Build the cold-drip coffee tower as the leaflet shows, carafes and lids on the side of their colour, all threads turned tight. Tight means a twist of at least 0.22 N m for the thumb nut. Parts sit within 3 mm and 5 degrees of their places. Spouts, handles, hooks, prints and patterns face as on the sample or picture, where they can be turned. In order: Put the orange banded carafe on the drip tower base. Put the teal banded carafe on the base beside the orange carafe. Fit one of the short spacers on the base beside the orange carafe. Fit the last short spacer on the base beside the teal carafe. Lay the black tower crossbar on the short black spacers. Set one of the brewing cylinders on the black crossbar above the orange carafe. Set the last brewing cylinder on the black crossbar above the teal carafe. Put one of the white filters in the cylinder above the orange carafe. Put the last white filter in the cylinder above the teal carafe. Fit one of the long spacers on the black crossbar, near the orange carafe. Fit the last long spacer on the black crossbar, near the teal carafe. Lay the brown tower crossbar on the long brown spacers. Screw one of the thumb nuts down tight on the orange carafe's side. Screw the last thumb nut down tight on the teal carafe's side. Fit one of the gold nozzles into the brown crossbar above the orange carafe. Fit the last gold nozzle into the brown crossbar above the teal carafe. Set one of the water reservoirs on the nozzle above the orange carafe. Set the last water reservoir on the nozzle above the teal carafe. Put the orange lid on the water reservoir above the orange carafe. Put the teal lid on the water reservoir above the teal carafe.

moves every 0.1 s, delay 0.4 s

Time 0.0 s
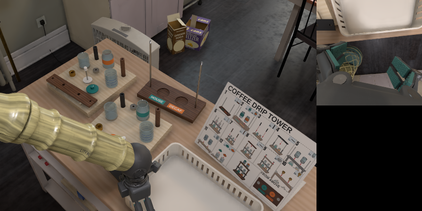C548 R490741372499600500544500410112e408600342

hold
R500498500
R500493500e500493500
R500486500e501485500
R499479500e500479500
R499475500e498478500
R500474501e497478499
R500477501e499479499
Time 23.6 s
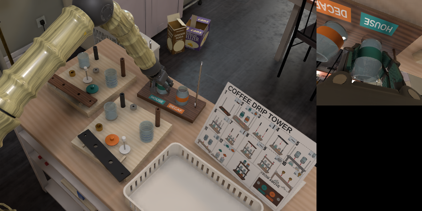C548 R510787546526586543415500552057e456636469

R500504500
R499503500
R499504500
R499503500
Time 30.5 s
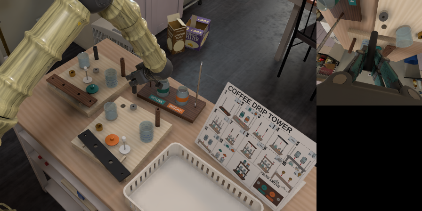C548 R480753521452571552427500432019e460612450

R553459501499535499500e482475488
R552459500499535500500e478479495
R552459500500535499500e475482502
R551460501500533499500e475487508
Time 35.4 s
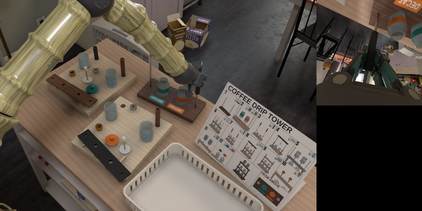C548 R549759523537571561415499552019e459621459

R498521500e501519508
R498512500e501512505
R498505501e500506503
R498502501e500504502
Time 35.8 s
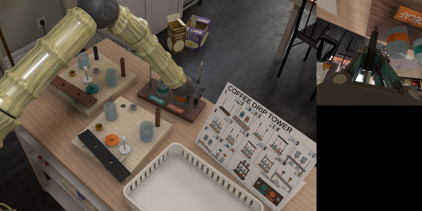C548 R549775523537570561415500552019e460636466

R499501501e500502501
hold
hold
hold
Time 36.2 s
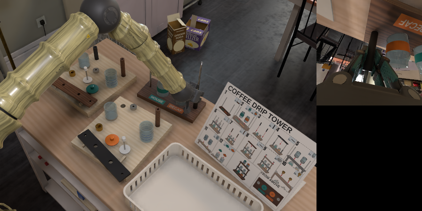C548 R549781523537570561415500552019e461642468

R498498501500500500517
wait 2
R499498499
R499497498
R498495496
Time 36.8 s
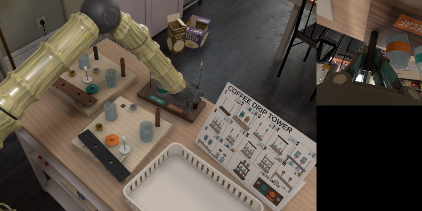C548 R549781523537570561415499552020e461642468

R494487490
R488479484
R482469475
R478461469500500500507e484457489
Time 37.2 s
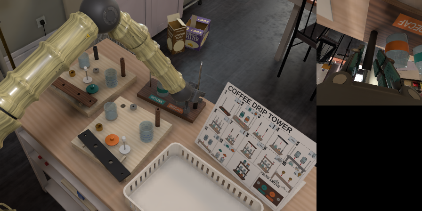C548 R548780523537570561415499552036e461641468

R474456469e479453487
R470455471e476451485
R465456478499498500500e473453485
R461458488499495500500e471456485
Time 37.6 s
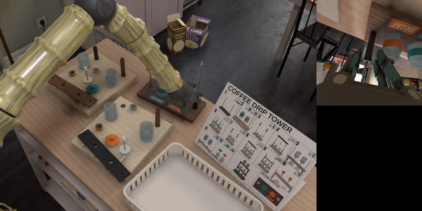C548 R544772516537570561415500552036e458631466

R456464501500491501500e472462486
R454470514500487501500e476469488
R454479528500483500500
R455486539500479500500
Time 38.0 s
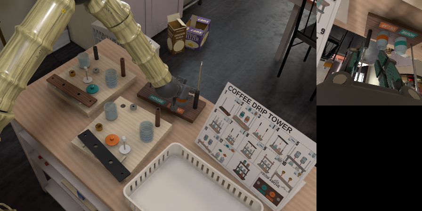C548 R531753503537570561414500552043e447611460

R456493546499476501500e496495498
R458497549500475501500e498502504
R459501550500475500500e498508509
R459504551500475500500e497513514
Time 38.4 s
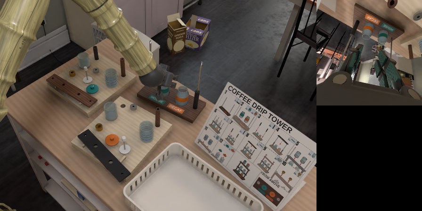C548 R512740508525570567407500535043e436597455

R459506550500475500500e496518519
R459509550501475501500e495521523
R460512549501476501500e495526526
R460515549500475500500e493530528
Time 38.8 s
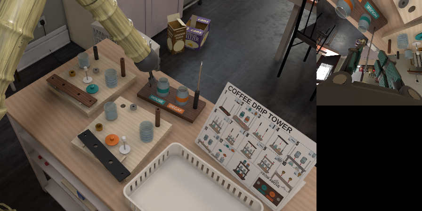C548 R493738528501571571400500500043e434597457

R460519548500475500500e493535529
R461521546501476500500e494540530
R462524546501476500500e493544530
R463526545500477500500e493548530
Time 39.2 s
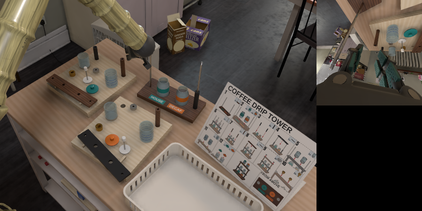C548 R475742549475571566406500465043e431606467

R463526544500481501500e491548527
R465526542501485500500e490546524
R468524537501490500500e490540519
R474520530501495500500e490531514
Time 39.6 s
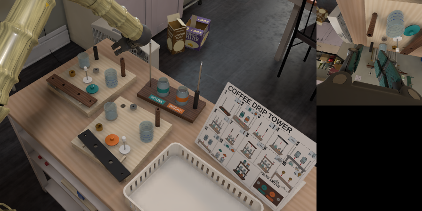C548 R458751568453571553425500433043e427623480

R480516521
R487512513
R493507507
R497503503
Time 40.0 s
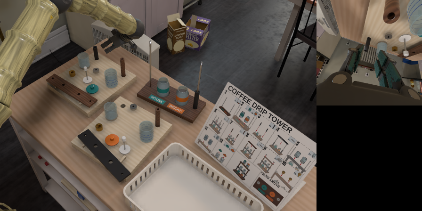C548 R443762586442571540444500417043e422643490

hold
hold
R499500500
hold
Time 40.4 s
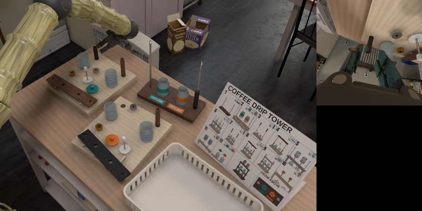C548 R437768592441571539445500417043e420650493

hold
hold
R500500499
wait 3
R498502501
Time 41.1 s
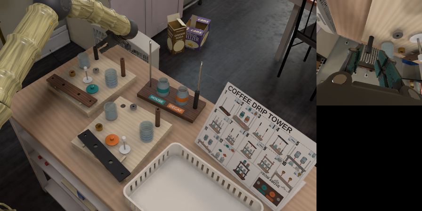C548 R436768593441571539445500417043e419650493

R496505503
R490512507
R485518510
R482522512
R482523513
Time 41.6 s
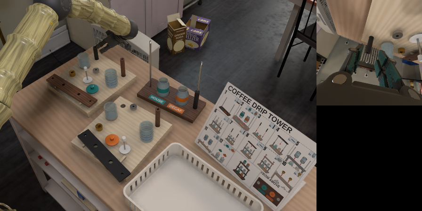C548 R436768593441571539445500417043e420650493

R483521512
R484520511e491521506
R487515509
R489511506
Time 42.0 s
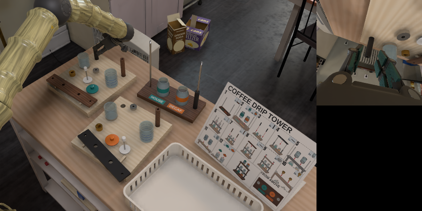C548 R430776596441571539445500417043e418657495

R494506504
R497503502500500500468
hold
R500499500
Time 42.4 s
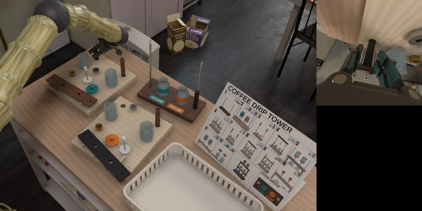C548 R423784601441571539445500417043e414666498

hold
hold
hold
R500499500
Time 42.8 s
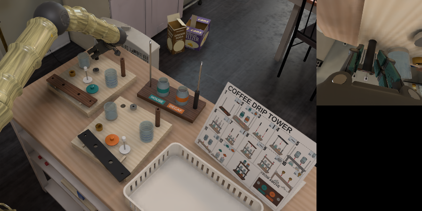C548 R422786603441571539445500417031e414668498

R500497500
R499494499
R499488499
R500482500
R500476500
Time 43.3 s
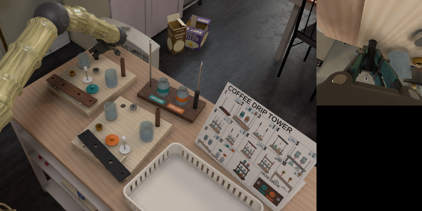C548 R422786603441571539445500417019e414668498

R500471499e494478498
R505466495e496473496
R512463491500502500500e499466492
R523459485500507500500e504458488
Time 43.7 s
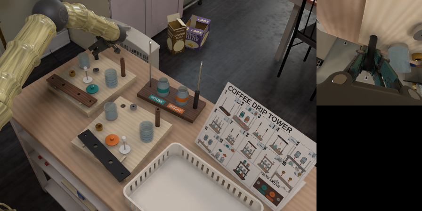C548 R422781602441571539445500417019e413664498

R532459479500512500500e504451483
R538458475500519500500
R538460473499525500500
R540460473499528500500e498447475
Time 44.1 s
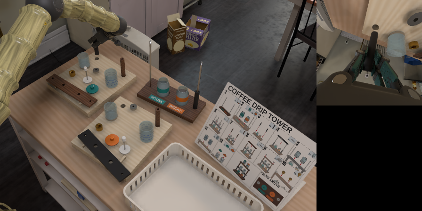C548 R424767601442571540443500418019e412651496

R541461472499528500500e494452475
R541463473499528500500e492456476
R541463473499528500500e490459476
R542462473499528499500e486463477
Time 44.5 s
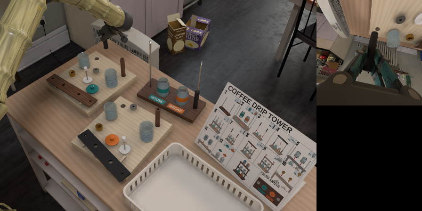C548 R440750591455570555423500436019e415628487

R542462472499529499500e483467479
R542461472499529499500e481470481
R541462473500528500500e481474482
R540464474500524500500e485479484
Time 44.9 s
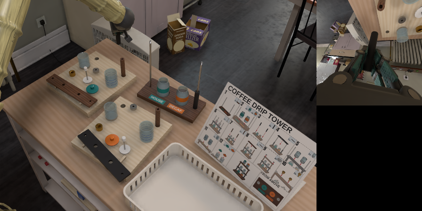C548 R458733579481571568404499474019e412608476

R538467475499520499500
R534473478499513499500
R528482482500507499500
R520495488500503500500
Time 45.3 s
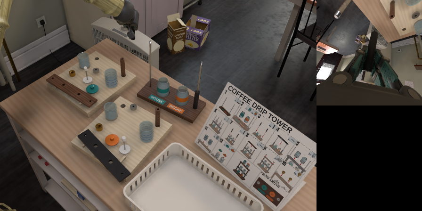C548 R477716567510571570401499515019e406595466

R511506493e506503501
R505510498
R501507500
R499504500
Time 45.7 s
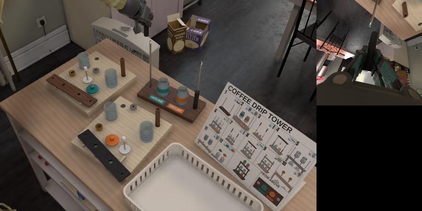C548 R492705557525571566407500536019e406588460

hold
hold
hold
hold
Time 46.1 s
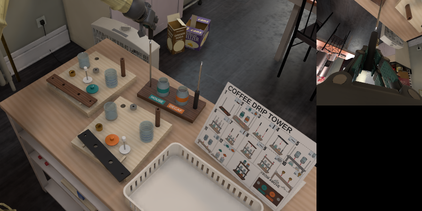C548 R495708556525572565407500536019e408590460

hold
R499500500
R499502500
R499504500
R499505500
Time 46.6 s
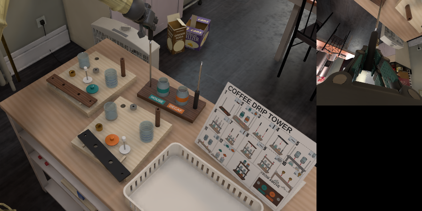C548 R495708555525572565407500536019e408590461

R499505500501500499500
R499505500
R500504500
R500504500
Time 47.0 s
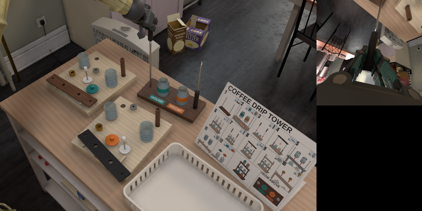C548 R495710555525572565407500536019e408590461

R500505500
R499505500
R499504500
R499505500
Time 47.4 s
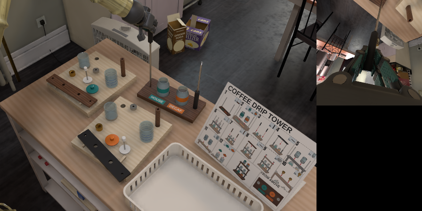C548 R495712556526571566407500536019e408592462

R500505500
hold
hold
hold
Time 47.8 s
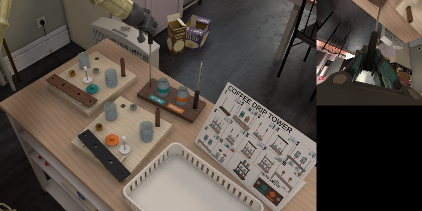C548 R495714556526571566407500536019e409593463

hold
hold
R500505500
R500511500
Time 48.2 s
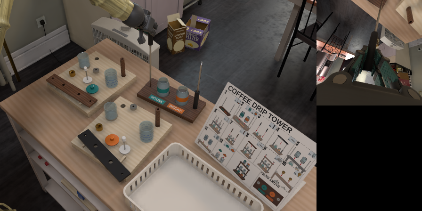C548 R495715556526571566407500536019e409594464

R499522500e499515514
R499533500e498522521
R500540500e499528524
R500542500e499530524
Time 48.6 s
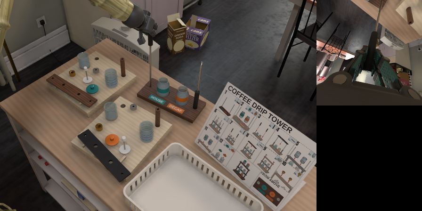C548 R495717556526571566407500536019e409594465

R499541500e499531523
R499540499e499531522
R499540499e500532521
R499541500e501533520
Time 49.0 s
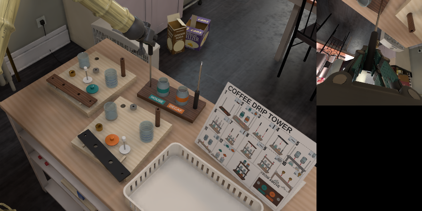C548 R495732556526571566407500536019e409603472

R500542500e501534518
R500542500e501535517
R499541499500500500500e501535516
R499539499e501534515
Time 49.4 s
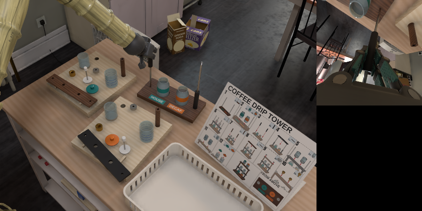C548 R495750556526571566407500536019e409616482

R499536500e502531512
R500531500e502526509
R500521499e502518506
R499512499e500512504
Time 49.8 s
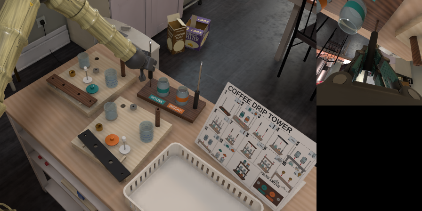C548 R495768556526571566407500536019e410631489

R499506499e500506502
R499503500e501504501
R500501500e501501500
hold
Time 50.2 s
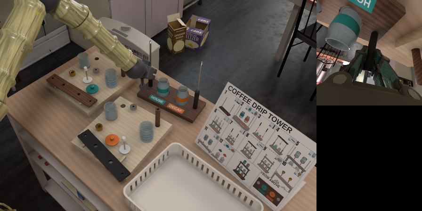C548 R495780556526571566407500536019e411643494

hold
hold
R499499500499500500517
hold
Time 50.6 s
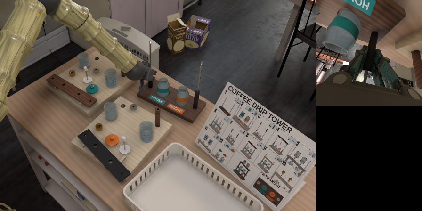C548 R495781556526571566407500536019e411645494

hold
R500499499
R499497498
R498495496
R495488490
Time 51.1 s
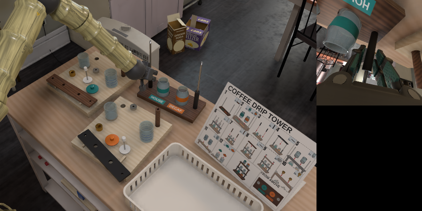C548 R495781556526571565407500536037e411645494

R492481483
R487474473e485474494
R482472464500499501540e482470492
R476478455497495502540
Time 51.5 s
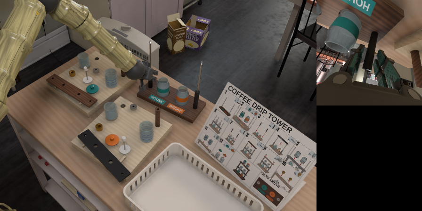C548 R494780555526571565407500536036e411643494

R472488449493490502540
R469495446489483503528e501473487
R467499445485478504500e503476487
R466500445483475503500e498480490
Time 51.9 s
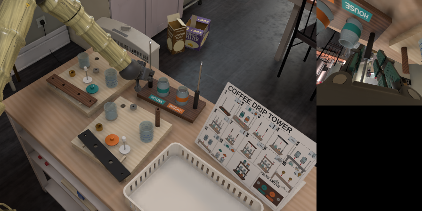C548 R489770544525571566407500536036e405633491

R466501443481474502500e503479487
R467501442481474500500e504477485
R470501442482475498500e496481489
R472502441482475497500e494483490
